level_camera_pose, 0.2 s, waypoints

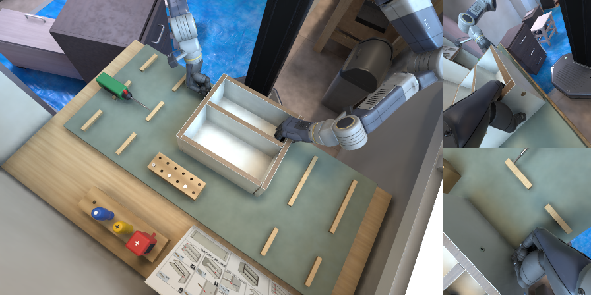R 16 770 485, 74 50 -46, -54 84 5, 0, tips 21 44 80, 18 46 124, 6 44 75, -10 40 66, -22 39 60. L 273 769 330, -6 100 -7, 78 0 -63, 9, tips 18 -30 124, 22 -55 125, 6 -54 123, -12 -51 121, -27 -53 108. Base. Camera 840, 7 93 35, 100 -7 0
R504692371574550454446584505000t500500500i500500500m500500500r500500500l500500500 L568692332494600493578500437009t500500500i500500500m500500500r500500500l500500500 B500500500

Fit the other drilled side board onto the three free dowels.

R504693371i499501501 L569692332494600493578500437000t500501500i499499500m500499500r500499500
